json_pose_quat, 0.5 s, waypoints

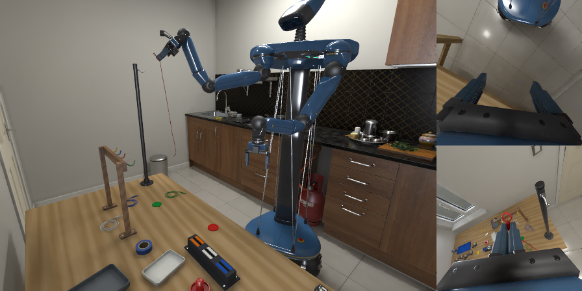R 562 -656 752, 77 -21 -60, -48 -81 -34, 7. L 519 -102 204, 0 0 -100, 0 100 0, 94. Base. Camera 1592 178 633, -87 -41 -28, -42 91 0
{"right": {"position": [0.562, -0.656, 0.752], "rotation": [0.039, -0.839, 0.309, -0.447], "gripper": 0.007}, "left": {"position": [0.519, -0.102, 0.204], "rotation": [0.002, -0.001, 1.000, 0.000], "gripper": 0.094}, "base": [0.000, 0.000, 0.000]}

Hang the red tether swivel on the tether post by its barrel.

{"right": {"position": [0.568, -0.656, 0.750], "rotation": [0.038, -0.840, 0.309, -0.444], "gripper": 0.000}, "left": {"position": [0.522, -0.102, 0.202], "rotation": [0.000, -0.001, 1.000, 0.000]}, "base": [0.001, 0.000, 0.001]}
